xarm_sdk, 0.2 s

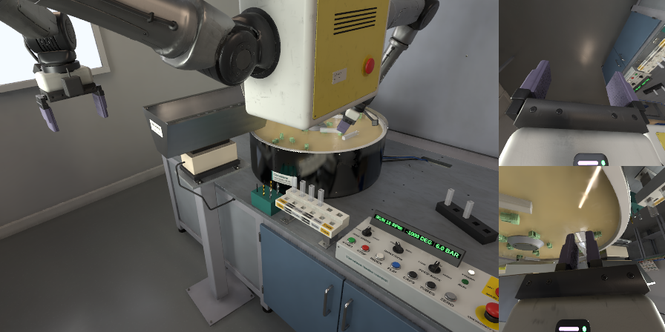R 231 -539 314, 40 20 -90, -47 88 0, 16. L 313 438 634, 0 0 -100, 0 -100 0, 94. Base. Camera -438 622 858, 65 -59 -48, -69 -72 -6
right.set_servo_cartesian([230.9, -539.0, 314.1, -179.7, 26.5, -152.1])
right.set_gripper_position(144)
left.set_servo_cartesian([312.9, 437.6, 634.1, -180.0, 0.0, 0.0])
left.set_gripper_position(850)
base.move(0.0, 0.0, 0.0)

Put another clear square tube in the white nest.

right.set_servo_cartesian([227.9, -533.5, 316.2, -180.2, 25.4, -155.3])
right.set_gripper_position(90)
left.set_servo_cartesian([313.1, 437.6, 634.1, -180.0, 0.0, 0.0])
